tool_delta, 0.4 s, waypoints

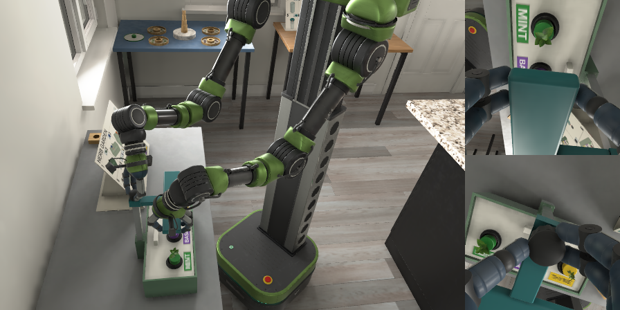R -251 814 771, -14 99 -9, -54 0 84, 21, tips 0 -18 144, 12 19 146, -12 21 146. L -127 852 678, -2 98 21, -99 1 -13, 50, tips 0 34 145, 12 -33 146, -12 -33 146. Base. Camera 1916, 4 64 77, 100 -6 0

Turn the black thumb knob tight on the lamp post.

R499499498498501516485t500522490i500482493m500478491 L500500500499501499485t500486498i500511498m500511498 B500500500
